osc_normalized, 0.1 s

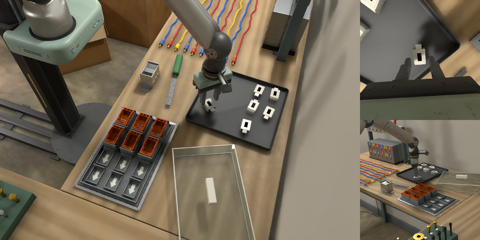R 660 -66 47, 0 0 -100, -71 -71 0, 40. Base. Camera 774 -690 814, -19 54 -82, 94 35 2

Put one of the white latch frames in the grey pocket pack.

[0.006, 0.001, -0.031, 0.000, 0.000, 0.000, 0.28, 0.000, 0.000, 0.000]
